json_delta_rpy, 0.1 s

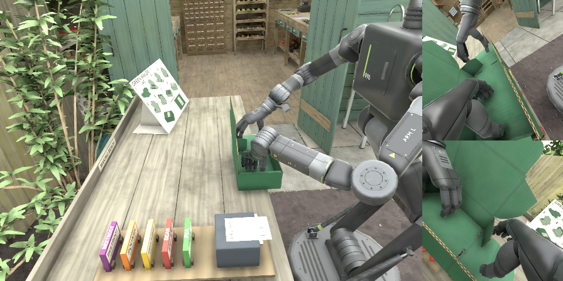R 459 -140 910, 19 13 -97, 94 26 22, 74, tips 15 4 124, 21 89 125, 4 98 125, -12 98 121, -27 89 109. L 452 65 878, 1 3 -100, -15 99 3, 71, tips 15 -4 124, 20 -93 125, 5 -87 125, -12 -90 122, -28 -92 108. Base. Camera 589 888 1519, 3 -86 -51, -100 0 -5

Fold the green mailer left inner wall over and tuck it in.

{"right": {"position": {"x": -0.5, "y": 18.5, "z": -0.2}, "rotation": {"roll": -1.0, "pitch": -0.9, "yaw": -1.9}, "grip": 0.75, "middle": {"middle_x": 0.0, "middle_y": -1.4, "middle_z": 0.0}, "ring": {"ring_x": 0.0, "ring_y": -1.8, "ring_z": 0.0}}, "left": {"position": {"x": -0.5, "y": 0.1, "z": 0.2}, "grip": 0.75, "index": {"index_x": 0.1, "index_y": 1.1, "index_z": -0.3}}}
